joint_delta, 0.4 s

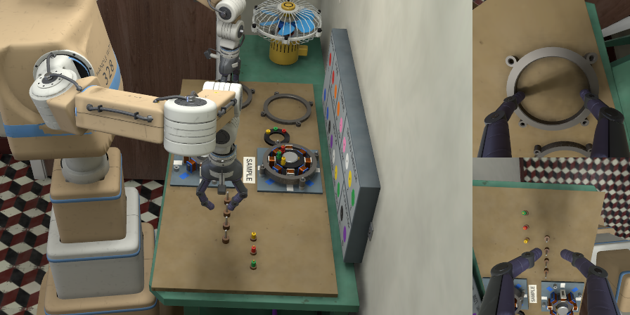R joints 105 38 -118 117 -68 2 -6, 342 -271 987, 0 0 -100, -99 14 0, 30, tips 0 -23 146, 0 23 146. L joints 77 35 -109 66 -61 1 1, 433 356 852, 0 -1 -100, 52 85 -1, 93, tips 0 57 148, 0 -53 150. Torso joints 605. Base. Camera 220 -1295 2049, 11 74 -66, 99 -12 3

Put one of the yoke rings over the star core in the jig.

R500500500499500501499501t500499500i500501500 L503501500516497490505533t500524493i500462488 B500500500
